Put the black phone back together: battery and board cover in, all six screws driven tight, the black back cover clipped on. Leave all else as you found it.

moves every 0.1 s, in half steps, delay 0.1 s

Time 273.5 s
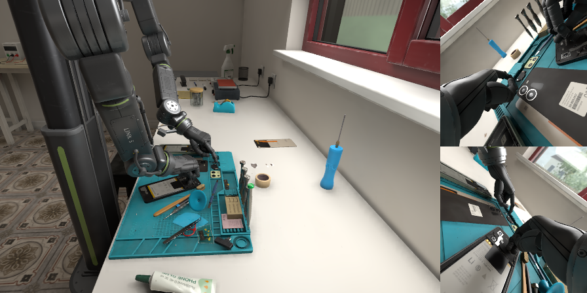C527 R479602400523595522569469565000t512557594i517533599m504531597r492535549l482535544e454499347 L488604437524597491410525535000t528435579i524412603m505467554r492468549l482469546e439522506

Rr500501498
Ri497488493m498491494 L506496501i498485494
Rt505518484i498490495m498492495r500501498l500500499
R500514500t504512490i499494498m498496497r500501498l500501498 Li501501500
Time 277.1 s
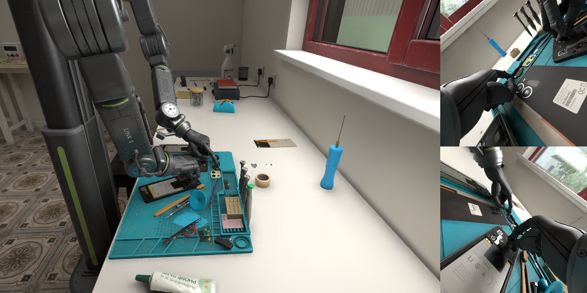C527 R479602400523595522569468565000t511552599i518534599m503537600r492535551l482533546e454499347 L487607436525596491410527534000t528435579i525408602m505467554r492468549l482469546e438522503

Rt506527474i499489495m499485490r500500498 L506502501
Rt506524477i499488494l500500498
Rt506521480m498490494r499500498l500501498 L506502501i499500500
Rt507521480i498488494m498490494 Li498500500
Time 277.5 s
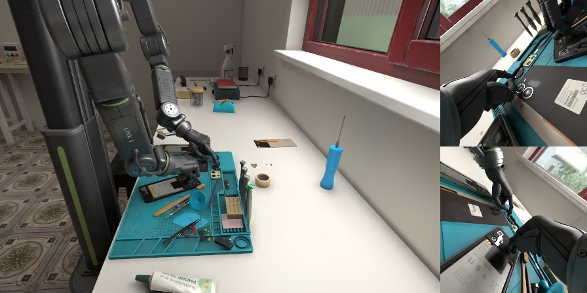C527 R479602400523595522569469565000t512556595i517532599m504532597r492535549l482534544e454499347 L488607436525596491410527534000t528435579i525409602m505467554r492468549l482469546e438522503

L506502501
Rt505519484i499490494m498492494r500501498l500501498
Rt503513490i500494497m498495497 L508504501
R498514500t502506495i500497499m498499499r500501498 L508502501i498499500
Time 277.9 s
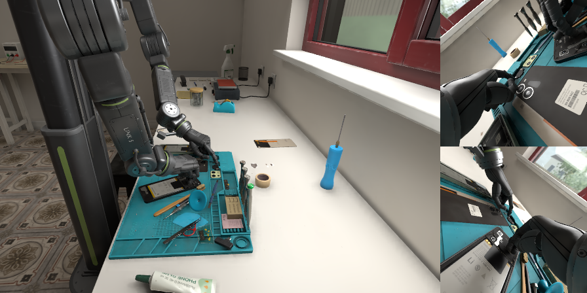C527 R479602400523595522569469565000t512555596i517532599m504532598r491536547l481536542e454499347 L488607436525596490410527534000t528435579i525410602m505467554r492468549l482469546e438522503

Rt500500501i503502502m498503502r500501498l500501499 L508500501i497499500
Rt498492506i505505503m498507503l500501499 L506498501i497498500
Rt497485509i506509503m498510504r500501499 L506498501i497497499
Ri505509503r500500501l501499501 L508496503i497495499
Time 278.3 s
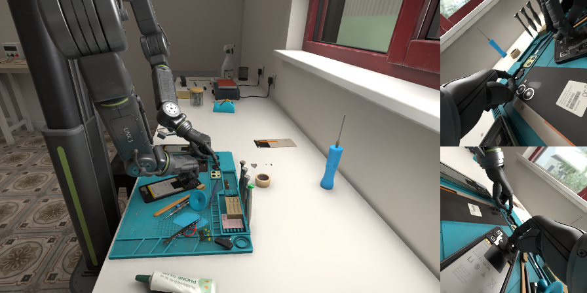C527 R479602400523595522569469565000t511552599i518534599m503536600r491537545l481537541e454499347 L488606436525596490410527534000t528435579i524411603m505467554r492468549l482469546e438522503

Rr500499503l501498503 L508496503i497494498
Rr500499504l501498504
R499512504i504506504r500499504 L506496503i497492497
Rl500499502 Li497491497
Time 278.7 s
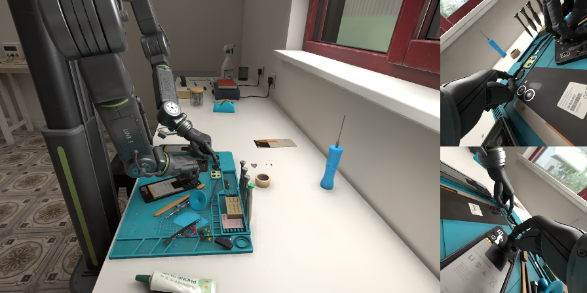C527 R479602400523595522569468565000t512548601i519536599m503538600r492535549l482535544e454499347 L488606436524597491410526535000t528435579i524413604m505467554r492468549l482469546e439522504

R499514504t500503498i502501503m499499500r500499502l500499502 Li497490496
Rt503520485i499494499m499491495 Li497490496
Rt507531470i497488495m499484490r500500499l500500499 Li497489495
Rt507527473i497487493r500500498 Li497490496
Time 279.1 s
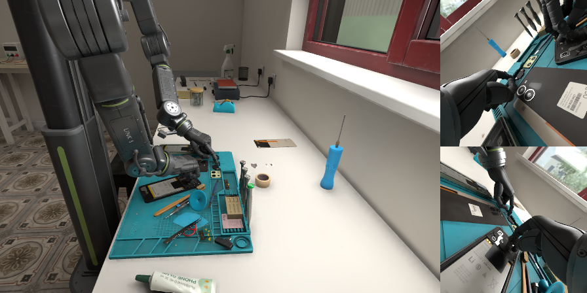C527 R479602400523595522569468565000t511553598i516533599m504534598r492535551l482534546e454499347 L488606436524597491410526535000t528435579i524412603m505467554r492468549l482469546e439522504

Rt507525476i498487493m498488493l501501498 Li497490496
Rt507522480r500501498l501501498 Li497489495
R498514498 L508496503i497488495
Ri497488493l500501499 L508494503
Rt506522480r500501499 L508492503i496487495
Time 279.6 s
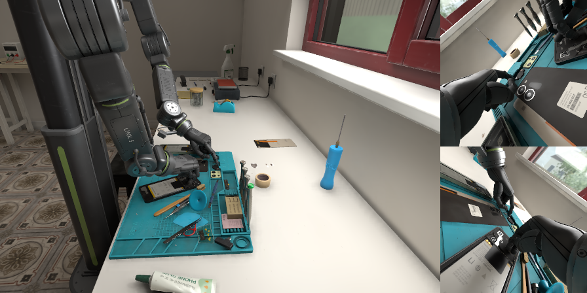C527 R479602400523595522569468565000t512555596i517533600m504532598r492536548l482535543e454499347 L488606436524597491410525535000t528435579i524411603m505467554r492468549l482469546e439522504

Rt504517487i499491494m498494495r500501498l499500498 L510490504
Rt502511494i500494496m498497498l500500498 Li496487494
Rt500504500i501499499m499500500r499501498 Li496486494
R500514500t499497504i504501500m498505502r499501498l500501499
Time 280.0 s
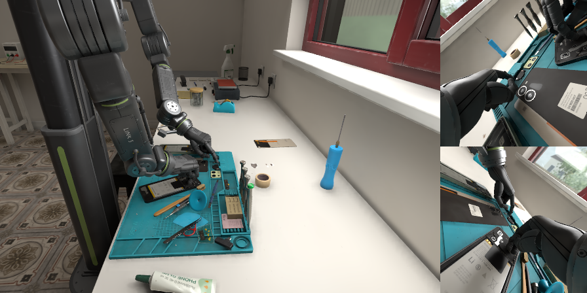C527 R479602400523595522569468565000t512555596i517533599m504532598r492537546l481535541e454499347 L488605436524597491410525535000t528435579i525411603m505467554r492468549l482469546e439522504

Rt497488506i505505501m498508503l500501499 Li495485493
Rt495483506i505507502m497510503r500500501l500500501 Li495483491
Rt498487505i504506503m498508504r500499503l501499503
R497512504t500494502i503503504m498505504r500498504l501498504 Li502505502
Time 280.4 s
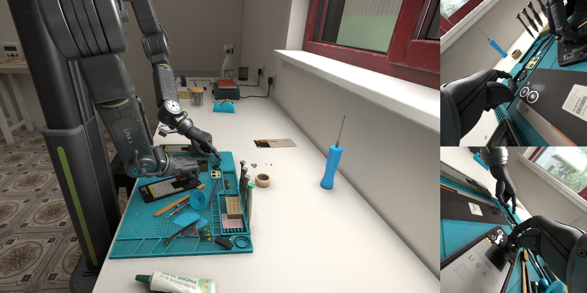C527 R479602400523595521569469565000t511550601i519536598m503537598r491537546l481536541e453500347 L489605436524597491410526534000t528435579i521396596m505467554r492468549l482469546e439522505

Rt503513493i500496501m499495499r500498504l501499504 L500498500i504509505
Rt506527477i498490497m498488494r500499502l501499502 L502496500i504510505
R498514502t507529472i497488495m497485491r500501499l500501500 L506494501i502507503
Rt501517486i499494499m498493497 L508494501i500505502
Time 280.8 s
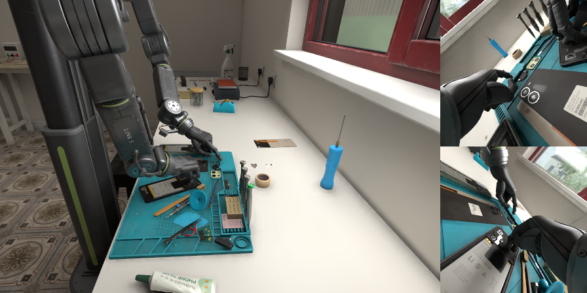C527 R479602400523595522569468565000t514555598i518534598m504534598r491535550l482534545e454500347 L489604436524597491410526534000t528435579i524404600m505467554r492468549l482469546e439522505

Rt505523478i497487494m498490494l500501498
R500514498r500500499
R500514498i497487494r500500499
Rt506522480i498488493m498492494r500501499
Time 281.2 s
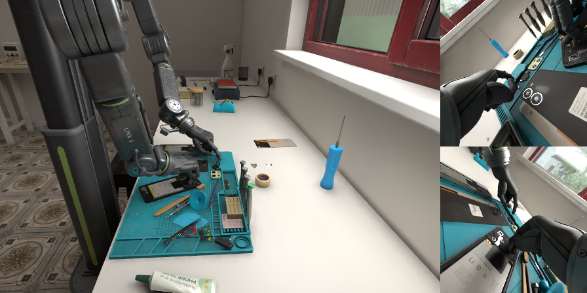C527 R479602400523595522569469565000t512556596i517533599m504531597r491536548l482535543e454499347 L490603437524597491410526534000t528435579i524408602m505467554r492468549l482469546e439521505

Rt504516487i499492496m498496496r500501498l500501498
R500514500t502507495i500497499m498501500
Rt501503497i501500501m499502500r500501498
Rt500496502i503503502m498506503r500501498l500501499
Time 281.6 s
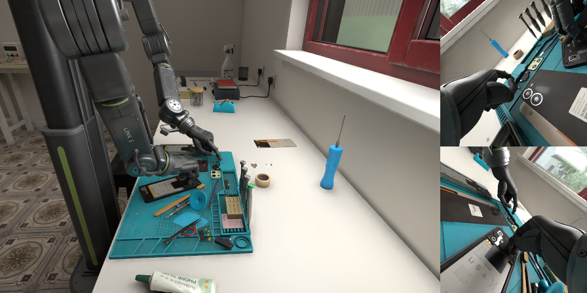C527 R479602400522595522569469565000t512555596i516532599m503530596r491537546l481536542e454499347 L490603437525597491410526534000t528435579i524408602m505467554r492468549l482469546e439522505

Rt499488507i505508503m498511505l500501499 L498500500
Rt496484509i505508503m498511505r499500500l500500501 L490498500
Ri505508504r500499502l501498502 L480496501
Rt498489505i505508504r500499504l501498504 L478498501
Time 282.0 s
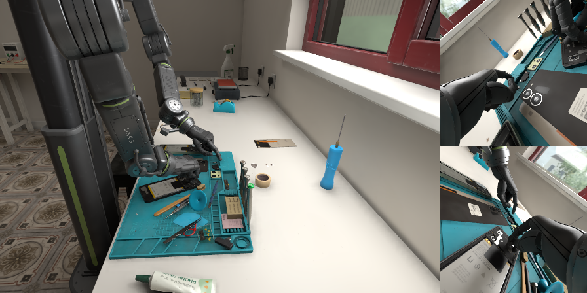C527 R480602400523595522569469565000t511550600i518534599m503539600r491537545l481537541e454499347 L490603436524597491410526534000t528435579i524408602m505467554r492468549l482469546e439522506

Rr500499504l501498503 L480504501500502500500
R497512504r500499503l501499503 L486510500
R497514504t500503498i502503502m499498499r500499502 L490514500
Rt503519485i499495499m499490495 L494516501
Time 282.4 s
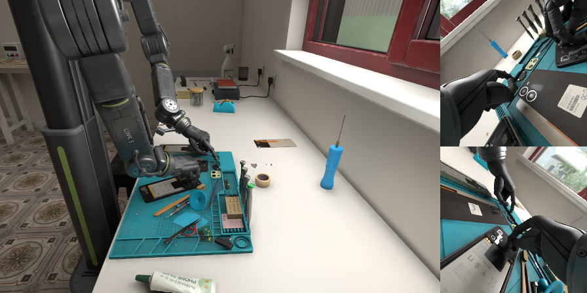C527 R480602400523595522569469565000t511549601i519535599m503539600r491535550l482534545e454499347 L487604436524597491410526534000t528435579i524408602m505467554r492468549l482469546e437522506

Rt507530470i497489495m498484490r500500499l500500499 L498514502
Rt507526474i498488495m498484491r500501498 L502512502
Rt507523478i498488495l500500498 L504510503
Rt506520481m498489494r500501498l500501499 L508506503
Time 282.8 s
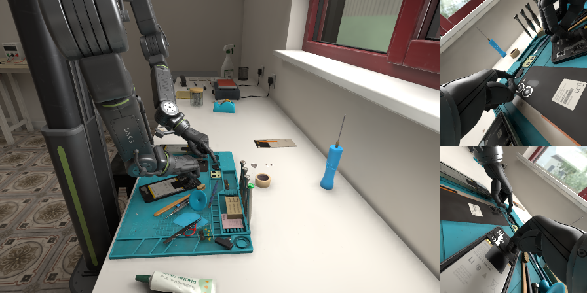C527 R480602400523595522569469565000t512557595i517532598m504533597r492535549l482534545e454499347 L486606437524597491410526535000t528435579i524408602m505467554r492468549l482469546e437522504

Rt506521480l500501499 L508504503
Ri497489494m498490493r500500498l500501499
R498514500t506522481i498489493r500500499
Rt504517488i499492495m498494494r500501498l500501498
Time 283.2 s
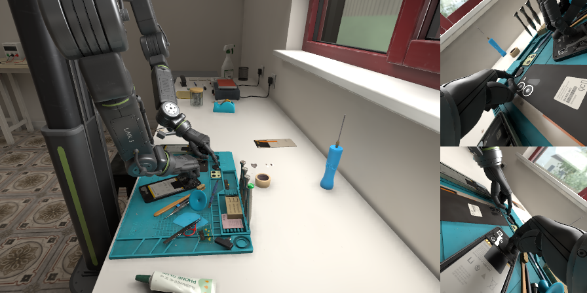C527 R480602400523595522569469565000t512556596i517532599m504532598r492536547l482535543e454499347 L487607437524597491410526535000t528435579i524408602m505467554r492468549l482469546e438522504

Rt502510494i500496498m498497497
Rt501504499i502500500m498500499r500501498
Rt499496504i504503502m498505502l500501499
Rt497487506i505506503m498508503r499501498l500501499
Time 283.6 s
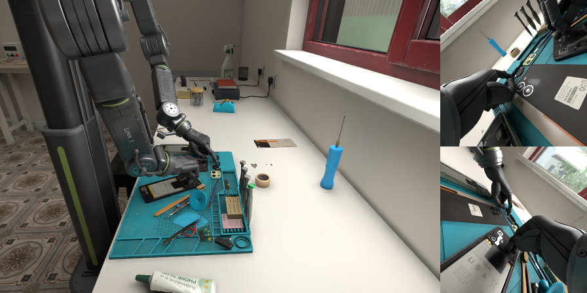C527 R480602400523595522569469565000t515556597i518533598m504533598r492537546l481536541e454499347 L487607437524597491410526535000t528435579i524408602m505467554r492468549l482469546e438522504

Rt495485507i505507504m497509504r499500500l500500501
Rr500499502l501498502
Ri505507504m498505503r500499504l501498504 Li501499500
R498514502r500499504l501498503 Li500499500
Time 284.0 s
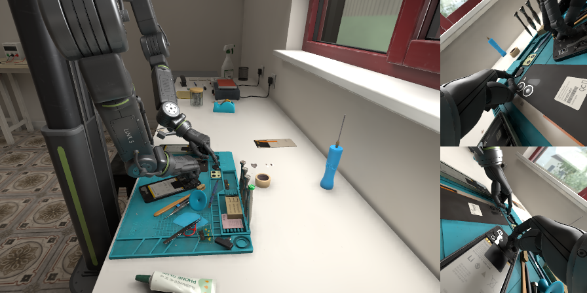C527 R480602400523595521569469565000t511549601i518534598m503538599r491536546l481535542e453499347 L487607437524597491410526535000t528435579i524408602m505467554r492468549l482469546e438522504

Rt500505498i503502502m499499500r500499503l501499503
Rt504521485i500495499m498491496
Rt507530471i498489496m498485491r500500499l501500500 L502500502i500499499
Rt507526473i498488495l500501499 L506500503
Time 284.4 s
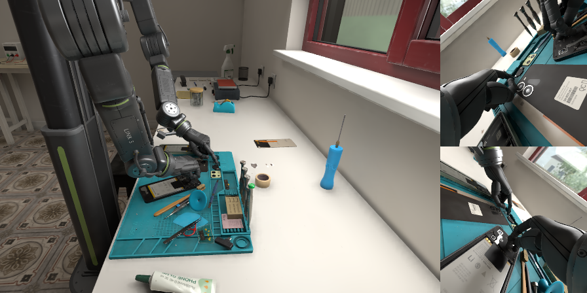C527 R480602400523595522569468565000t512555598i517534598m504536599r491535550l482534545e453500347 L487607437524597491410526535000t528435579i524408602m505467554r492468549l482469546e438522504

Rt506521478i498487494r500501498l500500498
Rt506520480m498490493r500501498l500500498
Ri497488494m498490494l500501499 L504500501
Rt506521481l500501499 L506500501
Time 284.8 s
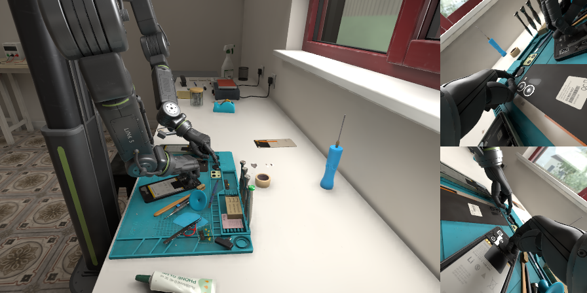C527 R480602400523595522569469565000t512557595i517532599m504532597r491536548l482534543e454499347 L488607437524596491410526535000t528435579i525409602m505467554r492468549l482469546e438522504

R496514499t506520480r500500499
Rt505516486i498492497m498494495r500501498l500501499 Li498498499
Rt503509491i500496499m498497497l500501498 L506502501
Rt501503496i501500501m498500499r500501498
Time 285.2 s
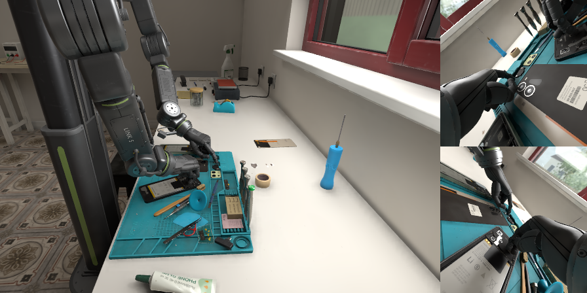C527 R480602400523595522569469565000t513556595i517533600m504531597r492537546l481536542e454499346 L488607437525596490410526535000t528435579i525410602m505467554r492468549l482469546e438522504

Rt500496501i503503502m498505502r500501498 L506500503i497497499
R500514502t498489507i504507504m498509505l500501499 L506498503
Rt496484509i505510504m498511505r499500500l500500501 L508496503
Ri505510504r500499502l501499502 L506494503i497496499
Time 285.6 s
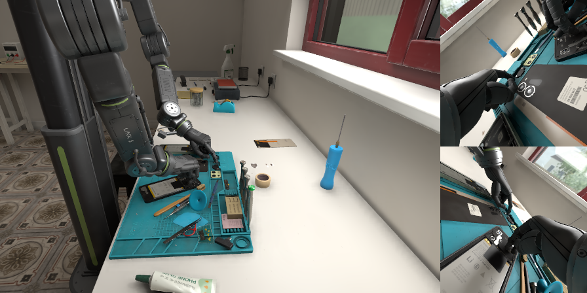C527 R480602400523595522569468565000t511553596i518533600m504535599r492537545l481537541e453499346 L488606437525596490410526535000t528435579i525411602m505467554r492468549l482469546e438522504

Rt498487507r500499504l501498504 L506494503i497495499
Ri505509504r500499504 L506492503i497494499
Rr500499503l501499503 Li497492498
Rr500499502 Li497491497
